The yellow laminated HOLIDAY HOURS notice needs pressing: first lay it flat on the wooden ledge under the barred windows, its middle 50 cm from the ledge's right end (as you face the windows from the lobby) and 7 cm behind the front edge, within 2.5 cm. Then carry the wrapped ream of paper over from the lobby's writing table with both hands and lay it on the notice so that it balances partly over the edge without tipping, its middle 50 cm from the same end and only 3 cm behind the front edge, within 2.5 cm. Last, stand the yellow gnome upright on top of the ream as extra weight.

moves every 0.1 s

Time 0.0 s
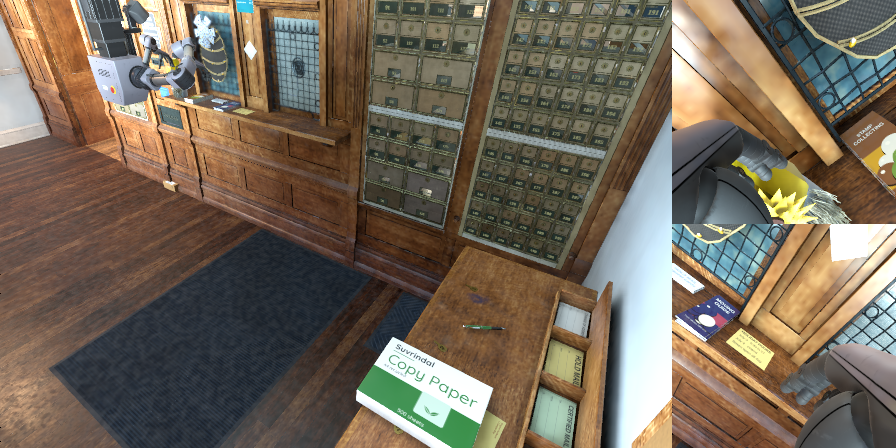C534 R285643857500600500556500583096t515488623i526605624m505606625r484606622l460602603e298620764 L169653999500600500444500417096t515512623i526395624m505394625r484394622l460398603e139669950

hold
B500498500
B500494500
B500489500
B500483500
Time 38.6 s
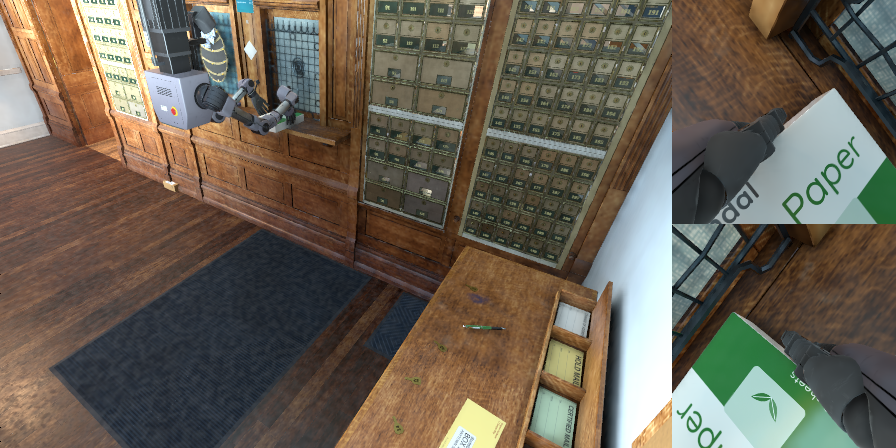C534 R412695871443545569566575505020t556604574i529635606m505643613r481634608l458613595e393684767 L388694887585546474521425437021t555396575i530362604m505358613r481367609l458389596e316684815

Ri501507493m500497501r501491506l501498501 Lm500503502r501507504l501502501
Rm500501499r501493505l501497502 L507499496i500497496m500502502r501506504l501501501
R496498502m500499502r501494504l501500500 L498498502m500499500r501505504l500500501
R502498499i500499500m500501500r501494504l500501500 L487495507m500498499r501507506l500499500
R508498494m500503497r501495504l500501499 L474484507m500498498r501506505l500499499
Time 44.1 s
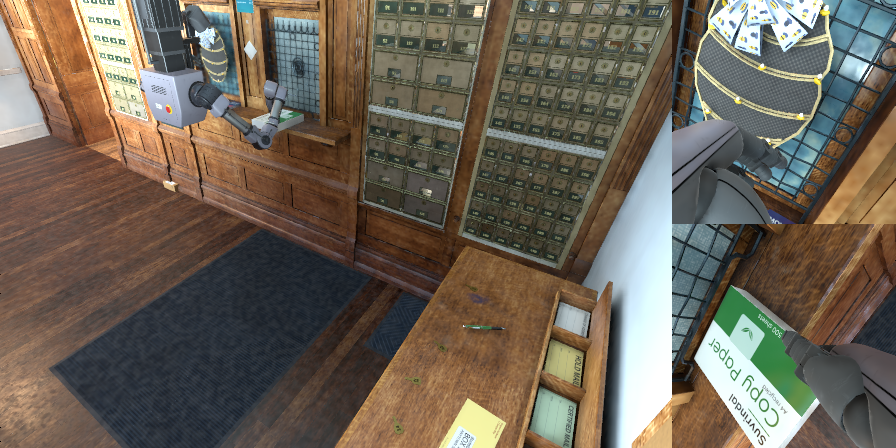C534 R391667834436522573553581523026t555604574i530640601m505650606r480645598l456622585e399695737 L253633946583556497498496400096t515512623i526395624m505394625r484394622l461399604e205652853

B505551500
B505557500
B505561501
B506565501
B507569501
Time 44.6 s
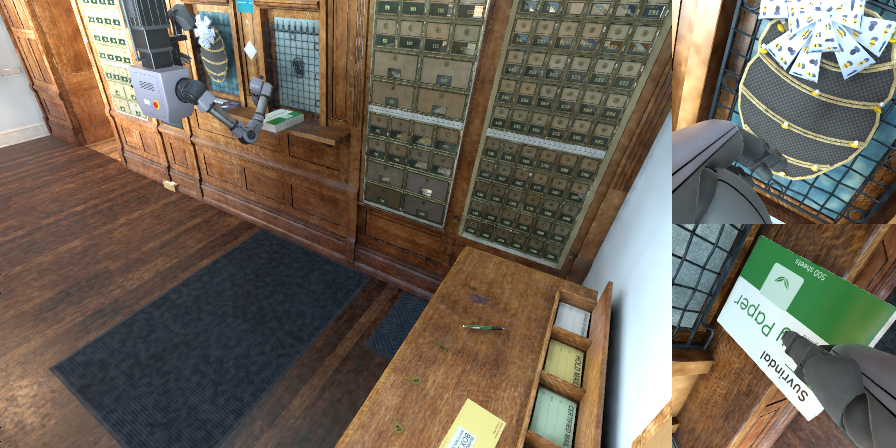C534 R367667854435522573553582523026t555604574i530640601m505650606r480645598l456622585e376695757 L228633966583556497499496400096t515512623i526395624m505394625r484394622l461399604e181652872

B507572501
B506573501
B506574501
B507573501
B507572501
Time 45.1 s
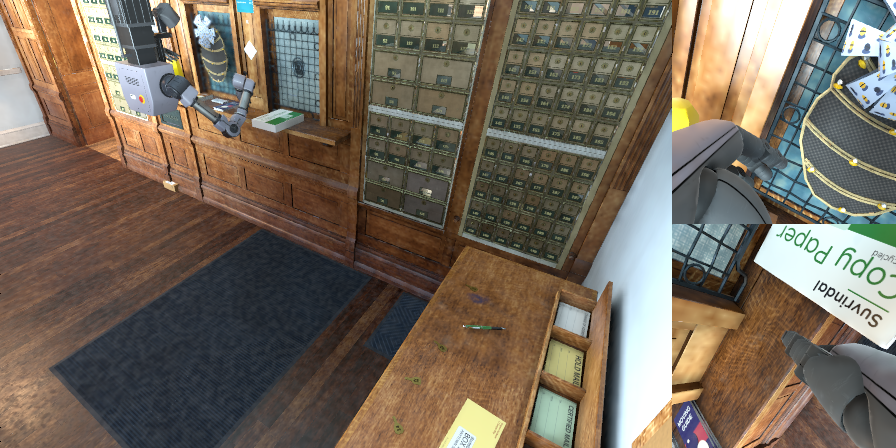C534 R336667879435522573553582523026t555604574i530640601m505650606r480645598l456622585e346695782 L197633990583556497499496400096t515512623i526395624m505394625r484394622l461399604e151652896

B507570500
B506567500
B506565501
B505560501
B505554501
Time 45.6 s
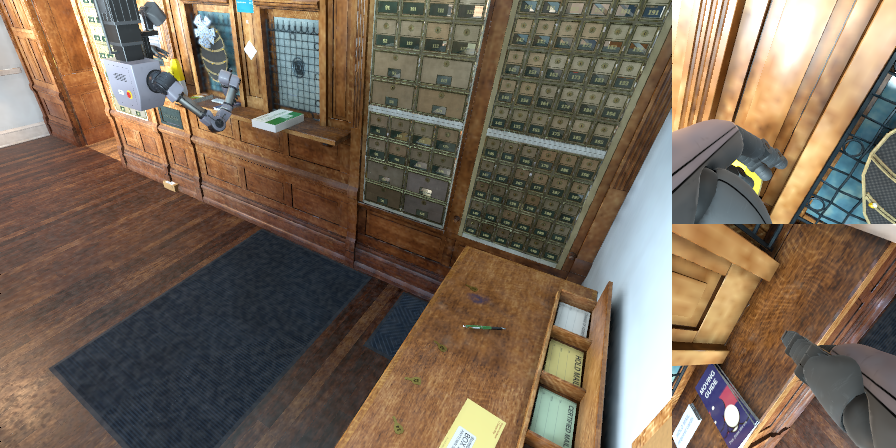C534 R309667901435522573553582523026t555604574i530640601m505650606r480645598l456622585e318695804 L169632999583556497499496400096t515512623i526395624m505394625r484394622l461399604e123652918

B505550501
B504544501
B503537500
B503529500
L501501499 B502522500
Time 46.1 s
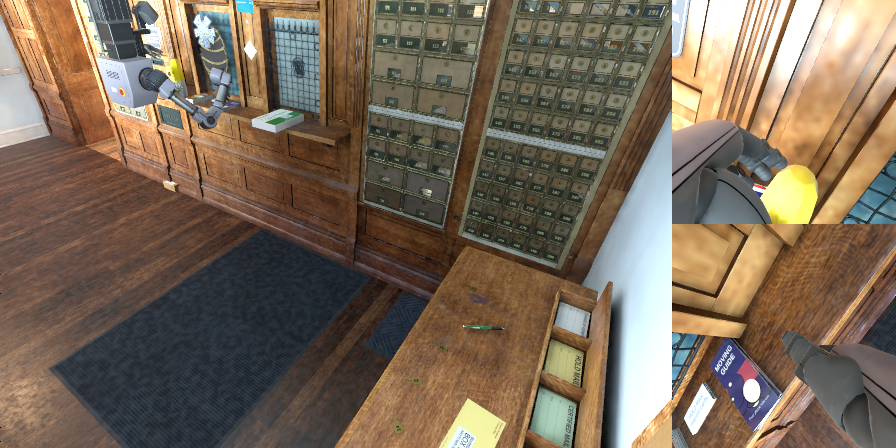C534 R294667913435522573553582523026t555604574i530640601m505650606r480645598l456622585e301695818 L154633999583556497499496400096t515512623i526395624m505394625r484394622l461399604e106652932

B501515500
hold
hold
hold
hold
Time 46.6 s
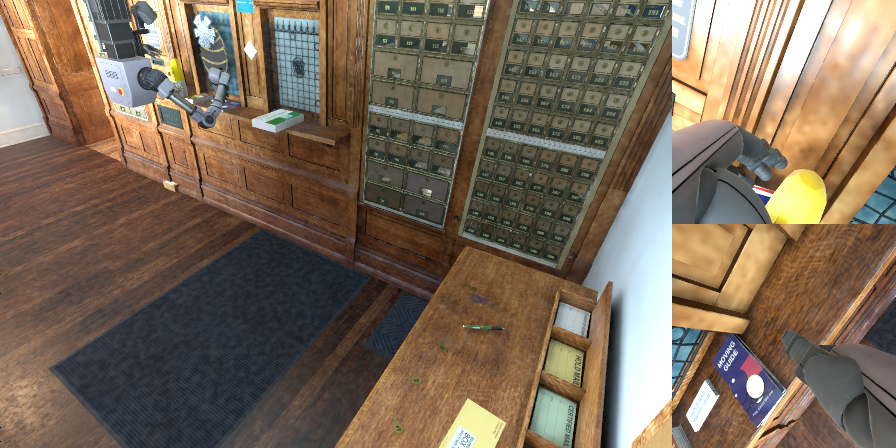C534 R291667915435522573553581523026t555604574i530640601m505650606r480645598l456622585e298695820 L152633999583556497499496400096t515512623i526395624m505394625r484394622l461399604e103652934

hold
hold
hold
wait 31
L502506510t500498501i500501501m500502500r500502500l500499500
L505512522501499500500
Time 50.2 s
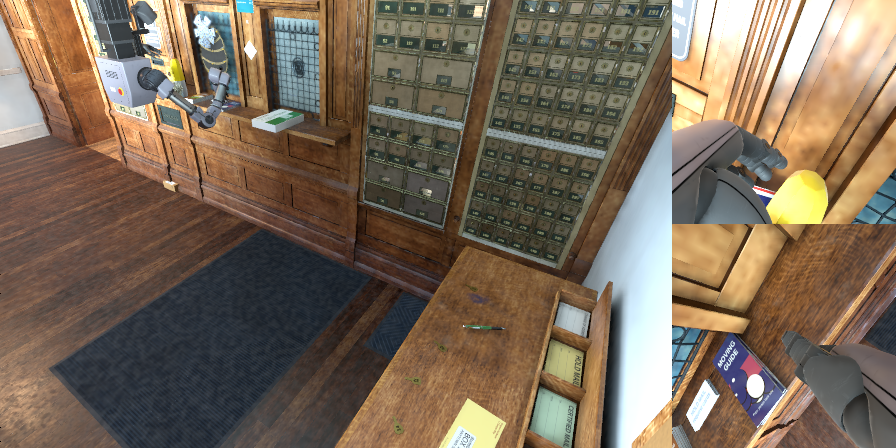C534 R291667915435522573553582523026t555604574i530640601m505650606r480645598l456622585e298695820 L151633999583556498499496400096t515512623i526395624m505394625r484394622l461399604e105652935

L509519534502498501500
L510522541503498501500
L510520535502499501500
L508515525501499501500
L504508513
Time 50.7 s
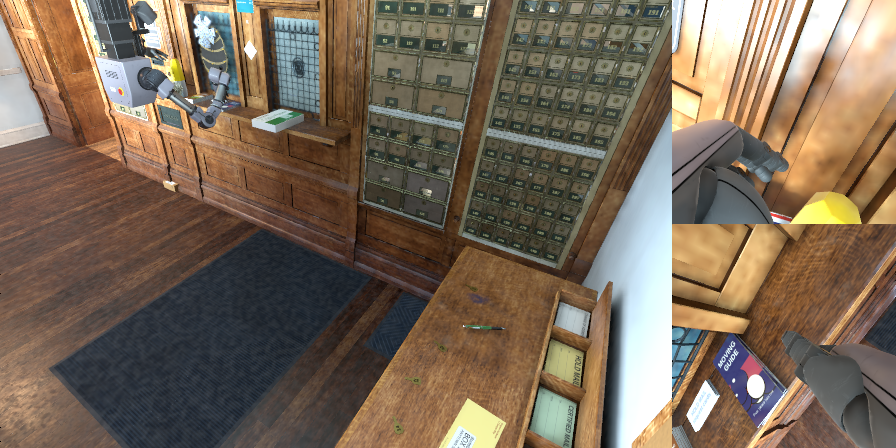C534 R291667915435522573553581523026t555604574i530640601m505650606r480645598l456622585e298695820 L156643999582557501501499400096t515510624i526398625m505396625r484396622l460399604e125650945

L501502505501499501500
hold
hold
L506505500
L514510501
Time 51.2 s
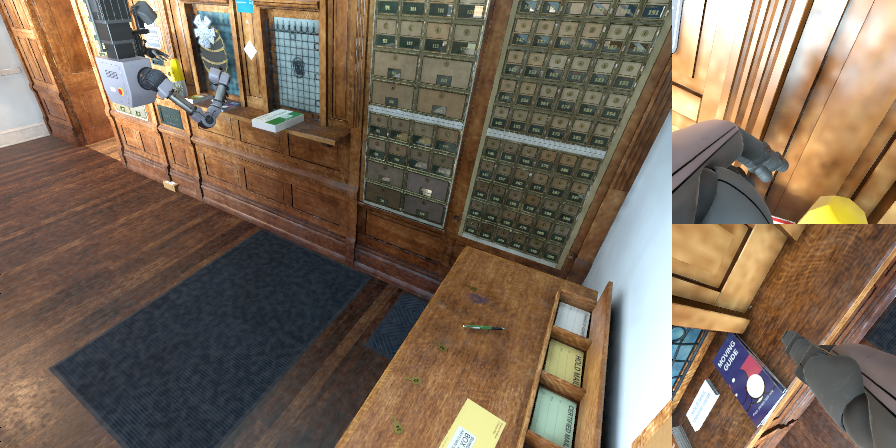C534 R291667915435522573553582523026t555604574i530640601m505650606r480645598l456622585e298695820 L156643999582557502502500400096t515510624i526398625m505396625r484396622l460399604e127650945

L523516501
L526519501
L527519501
L523516501
L516511501
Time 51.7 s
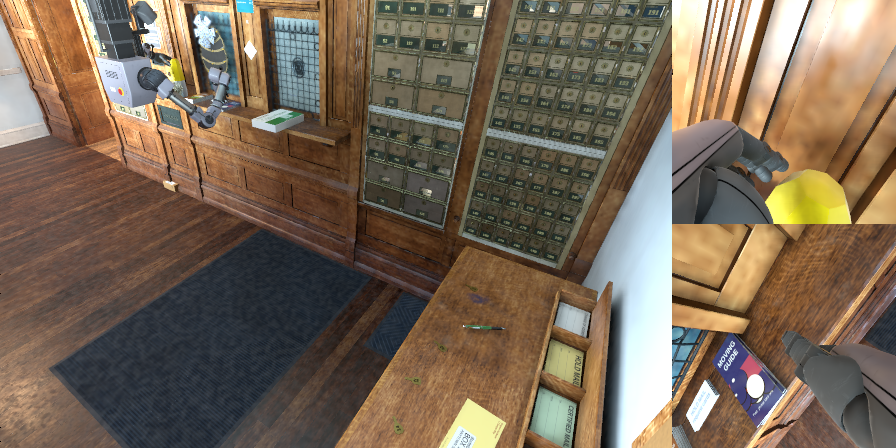C534 R291667915435522573553582523026t555604574i530640601m505650606r480645598l456622585e298695820 L168652999582557502502500400096t515510624i526398625m505396625r484396622l460399604e132658945

L510507500
L505503500
hold
L500500500
hold
Lt500498500i500501500m500502500r500502500
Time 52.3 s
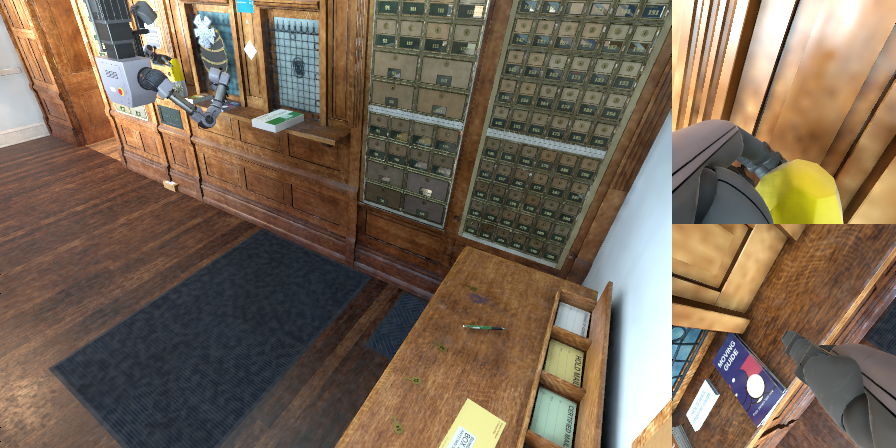C534 R291667915435522573553582523026t555604574i530640601m505650606r480645598l456622585e298695820 L172655999582557502502500400096t515510624i526398625m505396625r484396622l460399604e133659944

Lt500495501i500503500m500505500r500505500l501503501
Lt500494500m500506500r500505500
Lt500494500i501495498m500506500r500505500
Lt500495500m500505500r500505500l500502501
Lt500495500m500505500r500505500l501504503
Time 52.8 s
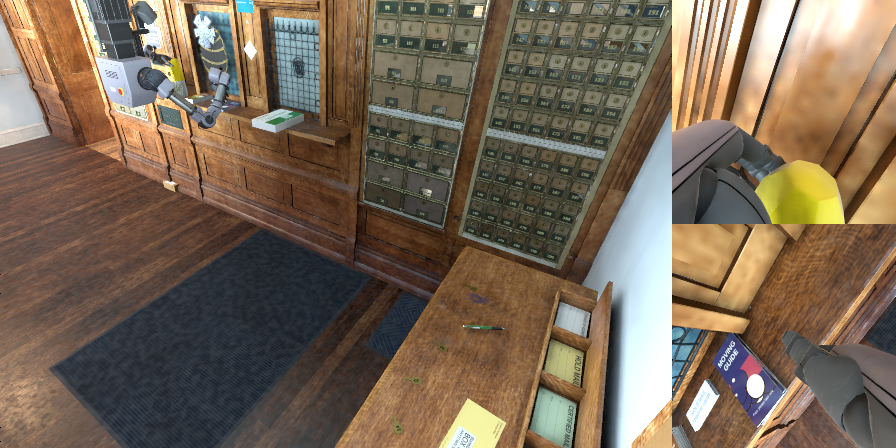C534 R291667915435522573553582523026t555604574i530640601m505650606r480645598l456622585e298695820 L172655999582557502502500400084t515502624i525402627m505404625r485403622l461402605e133659944

Lt500494500m500505500r500505500l501506503
Lt500494500m500505500r500505500l502508504
Lt499494500m500501500r500505500l502509503
Lt499495500m500499500r500505500l502509501
Lt500499500m500501500r500498500l500501500
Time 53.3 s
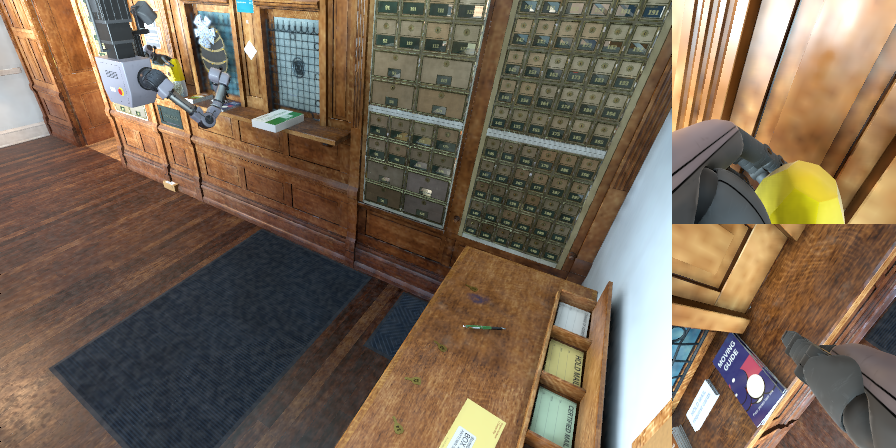C534 R291667915435522573553582523026t555604574i530640601m505650606r480645598l456622585e298695820 L172655999582557502502500400075t515494624i525401626m505407625r485411622l464415610e133659944

Lt501494500i500499500m500505500l499493499
Lt501487500i500503501m500507500r500498500
Lt501483499i500505501m500507500r500501500
L500499500t500486499m500508500r500502500
L500493500t500486499i500504501m500512499r500503500l500501501
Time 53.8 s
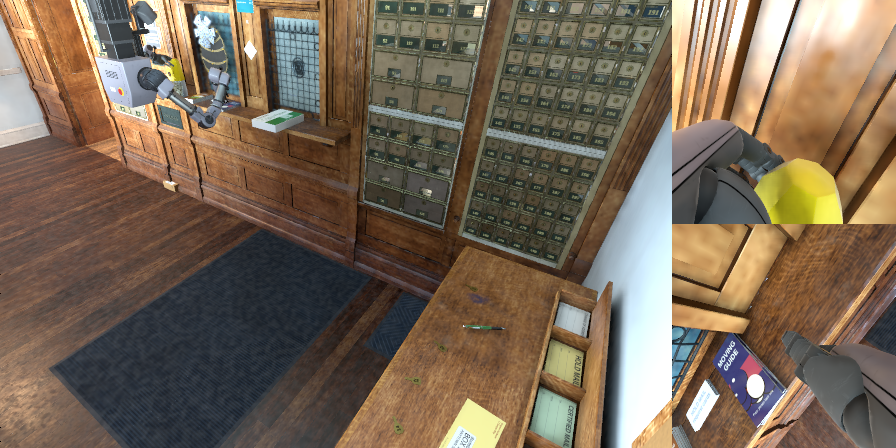C534 R291667915435522573553582523026t555604574i530640601m505650606r480645598l456622585e298695820 L172655999582557502502500400068t515489624i525405627m505407625r485409622l463409608e133659944

L500485500t500486499i500504500m500513499l500502501
L501474499t502486499r500503500
L502465495t502485499i500502500
L507463481
L513465468
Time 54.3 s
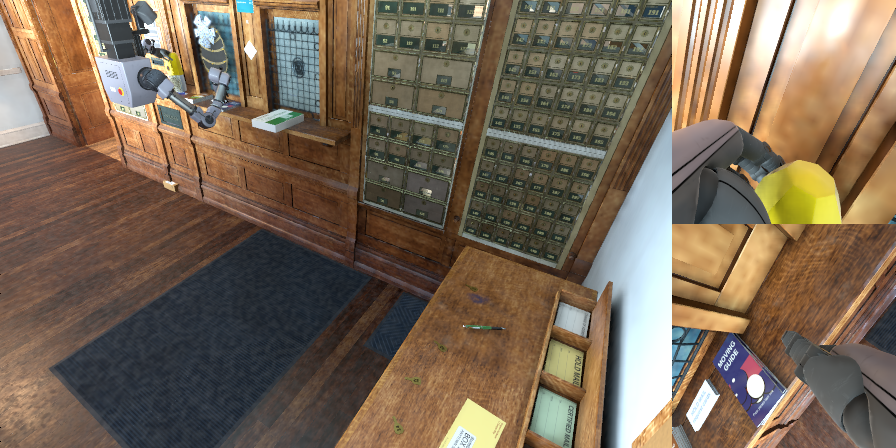C534 R291667915435522573553582523026t555604574i530640601m505650606r480645598l456622585e298695820 L173643999582557502502500400065t515488625i525407627m505408625r485410622l463410609e134656946

L522476460
L530483458t502486498i500502500m500513499r500503500l500501500
L538491460
L543497465i500503500r500503500l500501500
L547499468
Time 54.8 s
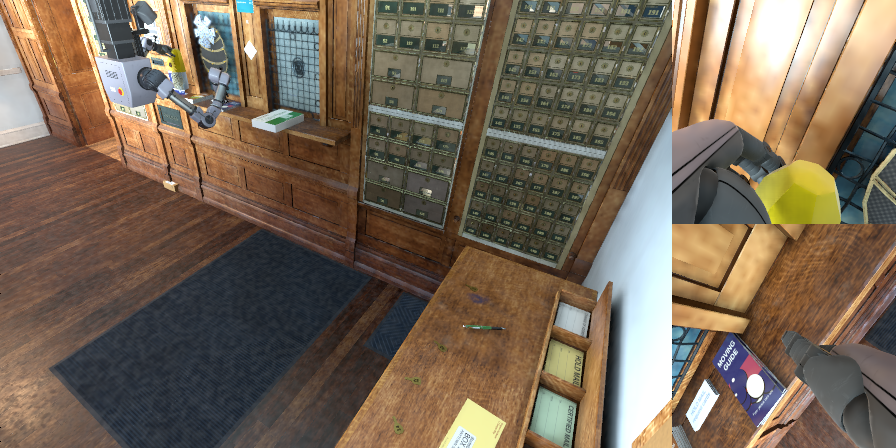C534 R291667915435522573553582523026t555604574i530640601m505650606r480645598l456622585e298695821 L190634999582558502503500400062t515486624i524409627m505410625r486412622l463412609e134667942

L548499470
L545499472t502486498m500512498r500503500l500501500
L538500475
L530499480t501486498i500503499l500501500
L521499487
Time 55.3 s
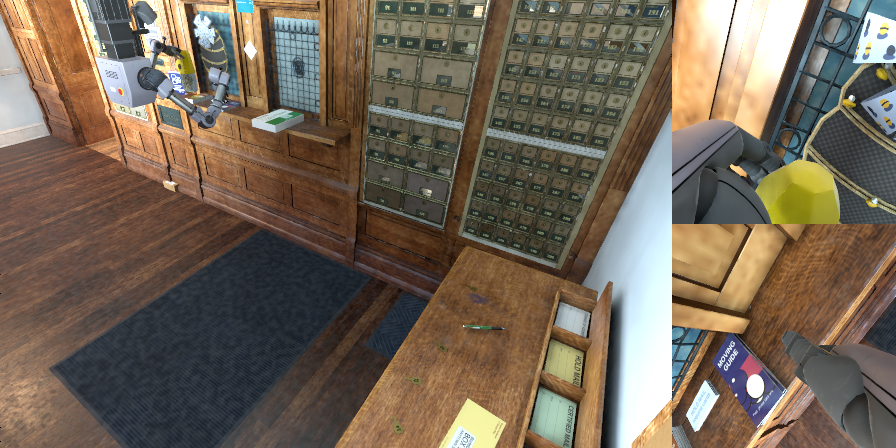C534 R291667915435522573553581523026t555604574i530640601m505650606r480645598l456622585e298695821 L211634999582557502503500400059t516485624i524410627m505412625r486414622l464413609e154675939

L511499493500500500500
Lt502485498i500503500m500512499r500502500l500502500
hold
hold
Lt501484498i500503500m500512499r500502500l500501500
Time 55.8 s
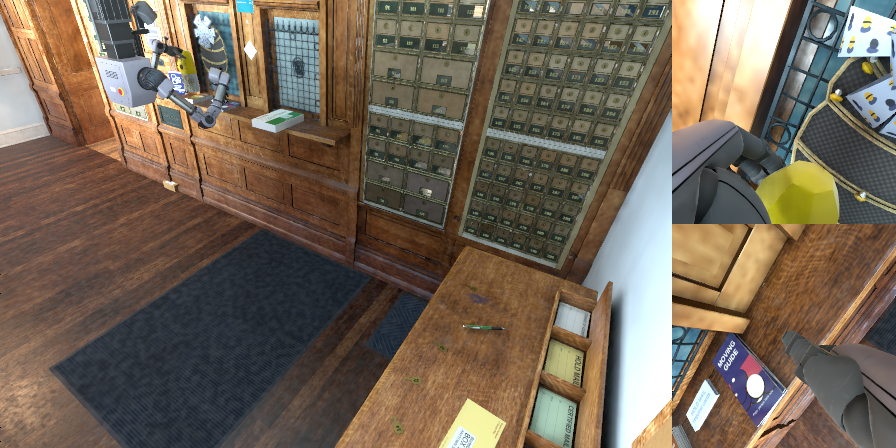C534 R291667915435522573553582523026t555604574i530640601m505650606r480645598l456622585e298695820 L214634999582557502503500400057t516484624i524412626m505413625r486415622l464415609e158675938

L500499500 B500497500
B500492500
B500486500
B500481500
Lt502485497i500503500m500513498r500502500l500501500 B500476500
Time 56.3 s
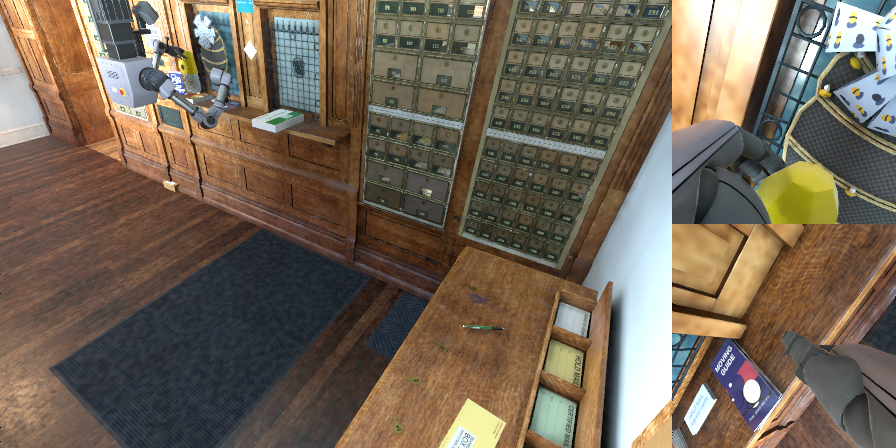C534 R295667913435522573553582523026t555604574i530640601m505650606r480645598l456622585e302695818 L218634999582557502503500400054t515482624i524413626m505414626r486415622l464416609e162675935

B500471500
B500465499
B500460499
Li500503500m500513498r499502500l500501500 B500457500
B500452500
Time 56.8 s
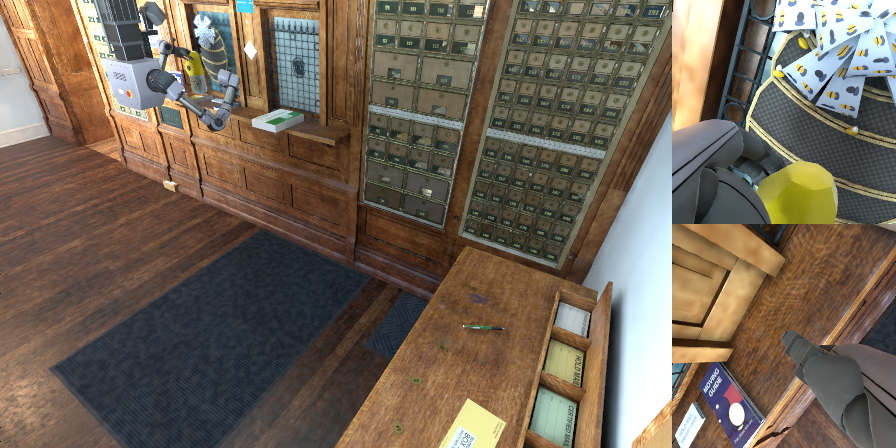C534 R311667902435522573553582523026t555604574i530640601m505650606r480645598l456622585e318695807 L234634993582557502502500400052t515481624i524414626m505415626r486417622l464417609e178675925

B500448499
Lt502485498i500504500m500513498r500503500l500501500 B500444499
B500440500
B500437500
B500434499
